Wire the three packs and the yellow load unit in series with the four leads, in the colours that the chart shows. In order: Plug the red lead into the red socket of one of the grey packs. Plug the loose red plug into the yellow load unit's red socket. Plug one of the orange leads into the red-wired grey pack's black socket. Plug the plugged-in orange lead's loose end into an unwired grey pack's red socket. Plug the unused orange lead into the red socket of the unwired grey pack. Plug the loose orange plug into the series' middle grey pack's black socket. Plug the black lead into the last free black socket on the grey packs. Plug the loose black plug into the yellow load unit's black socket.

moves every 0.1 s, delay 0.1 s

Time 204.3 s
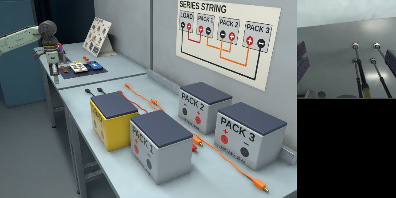C525 R388615549500600500538500408120e305585533

hold
R500497500
R500490500e500491500
R500482500e500482500
R500478500e500477500
R500482500e499480500
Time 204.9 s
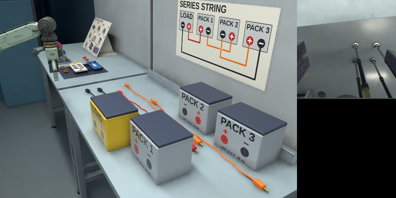C525 R388608549500600500538500408120e305579533

R500489500e499487500
hold
hold
hold
hold
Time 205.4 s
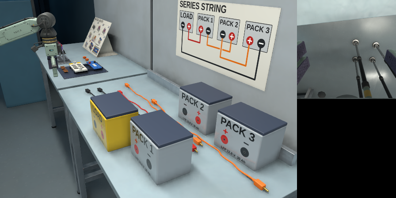C525 R388606549500600500538500408120e305576533

B501500500
B510500500
B524500500
B536500499
B537500499
B527500500
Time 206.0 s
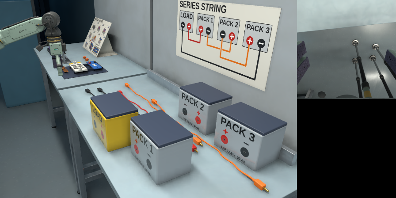C525 R398606553500600500538500408120e316576538

hold
hold
hold
hold
hold
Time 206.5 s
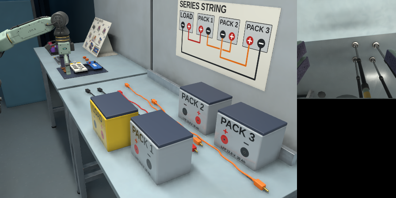C525 R402606555500600500538500408120e319576539

hold
hold
R512500504500490500460e508488499
R526501508500480499460e519483501
R540501511501470499460e531480503
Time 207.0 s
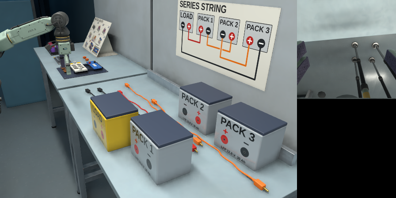C525 R405606556500600500547500412119e322572539

R547502513502463499460e540483505
R552501515502459499460e547483505
R552502515502459498460e548487503
R554501516503458498460e551489501
R552502516503459499460e553497501
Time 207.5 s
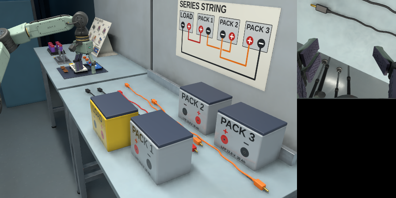C525 R429607563501600502591500459079e346565541

R553501516503458499460
R552503515503459499465
R552502515503459500500
R549502514503461500500
R541501511503468500500
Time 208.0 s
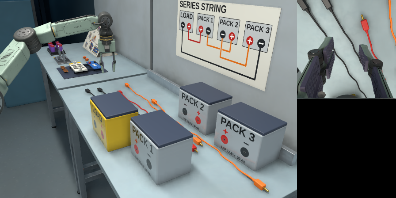C525 R456607571497600505595501530033e378566537

R530501508502477500500
R515501505502487500500
R505501502
hold
hold
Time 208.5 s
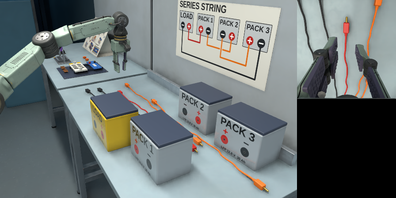C525 R466608574495600507583500556030e389568534

R500513500500501499500e493500504
R500526500
R498538500499502500500
R498542500500502500500
R499537500500502500500
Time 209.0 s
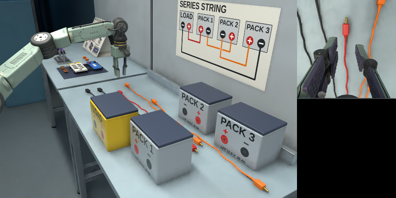C525 R466619574496600507584500555030e385573538

R499527500500502500500
R500515499e496504502
R500506500
hold
hold
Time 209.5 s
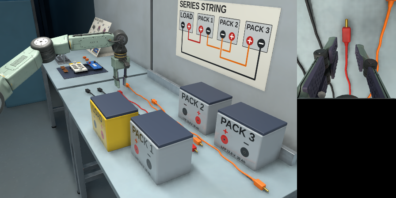C525 R466629574496600507585500553030e383576539

R499509500
R499518501
R499523502
R500519502
R499517501
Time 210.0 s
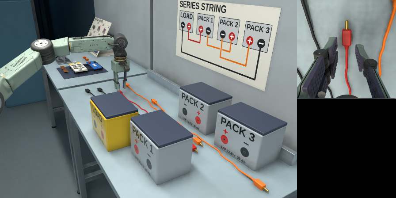C525 R465636574496600507585500553030e383579541

R499515500
R499510500
R500505501500500500479
hold
R500501500
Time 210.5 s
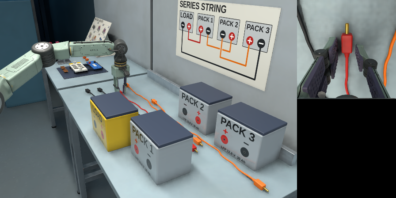C525 R465641574496600507585500553027e382582542

hold
hold
hold
R500499500
R500490500e500491497
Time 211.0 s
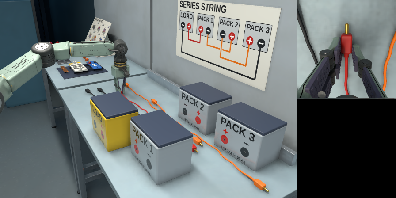C525 R465641574496600507585500553017e382582542

R500479500
R501468499
R501465499
R501469499
R500477500
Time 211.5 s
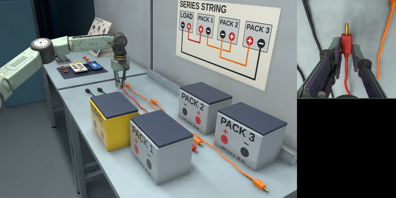C525 R465628574496600507585500553017e383575539

R500487500
hold
hold
hold
R494500487500504500500
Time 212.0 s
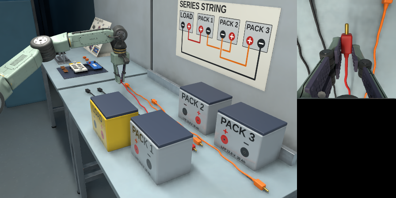C525 R465624574496600507585500553017e384574539

R487498473500508500500e474487504
R481496460500511500500
R478496454499513500500e465494507
R477497450499514500500e467502508
R476496449499515500500
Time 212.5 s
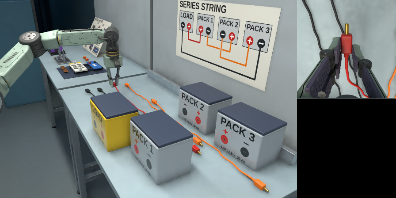C525 R456623555498600508593499536017e368570542

R476495449499515501500
R476496449499515501500
R476497449499515501500
R476497448499515501500e483503503
R477496449499514501500e490509505
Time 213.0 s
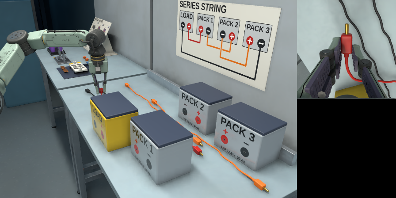C525 R444621529500600509600499510017e356569543

R476496449499515501500
R477497450499515501500
R477497450499514501500
R479496448499515500500
R482495448499516500500e508494497
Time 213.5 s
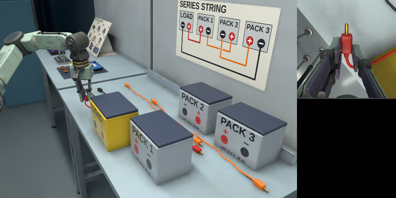C525 R432619503502600509599500484017e354570543

R490494446499517501500e520490494
R498492445499518501500e532488492
R507491446499518501500e541488489
R511491446499519500500e552498489
R516492445499519500500e561506487
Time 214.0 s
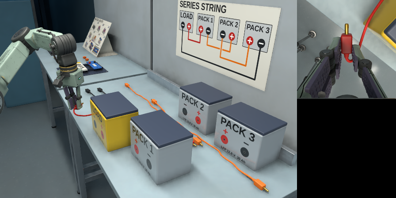C525 R432615476504600508589500455017e371565539

R520495447499518500500
R525498450499517500500
R527500451499516500500
R529501451499516500500e553506469
R529502453499516499500e553515468
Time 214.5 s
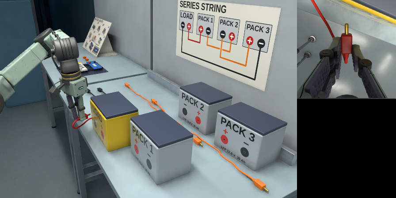C525 R444614450505600507571501430017e401565525

R530504453499515499500
R530506454499513499500
R531511456499511499500
R534517459499510499500
R535522467499507499500
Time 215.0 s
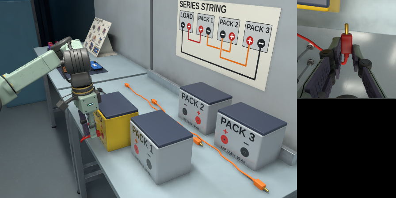C525 R460619426506600505553501415017e422571506

R534523475499505499500e520512474
R532522488499503499500e513511484
R530519500e508511493
R526516509
R520513510
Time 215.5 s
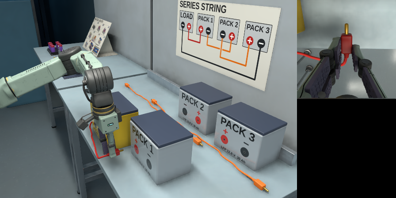C525 R476629421506600504549500413017e429577498

R512508507500500499500
R505503503
hold
hold
R507500505
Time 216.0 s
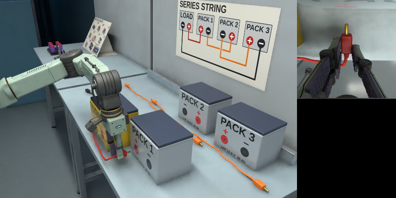C525 R479631423507600504549500413017e430579498

R514500509
R514500509
R509499505
R506499503500500499500
R507500503
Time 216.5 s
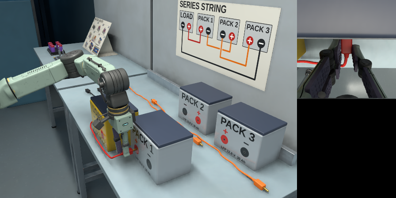C525 R484631426507600504549500413017e430580498

R508500505
R509500505e500498499
R509500505e500498499
R510500505e500499499
R509500505
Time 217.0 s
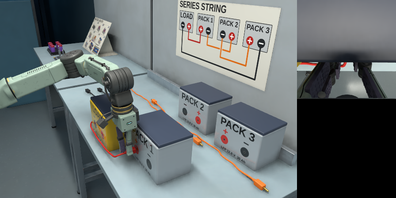C525 R487631428506600503548500412017e430580498

hold
R502500501
R499500500
R498500499
hold
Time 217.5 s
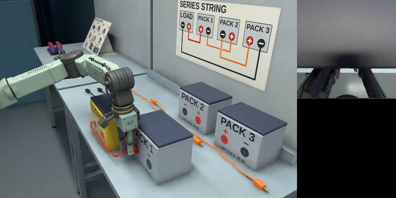C525 R487631428508600504548500412017e430580498

hold
R499500500500500500515
R499500500500500500513
hold
hold
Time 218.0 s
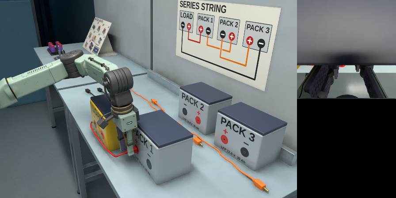C525 R487631428508600504548500412029e430580499

hold
hold
R497493498
R491482495
R487467493
R488455494e495476493
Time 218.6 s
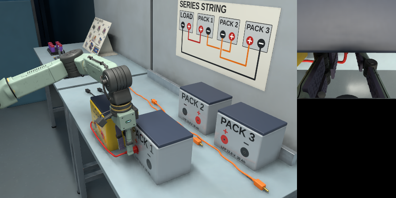C525 R485626427508600504548499412030e429577498

R493446499e493471491
R499443506500501501500e492473492
R504449521500504501500
R509468541500507500500
R513486557500509500500
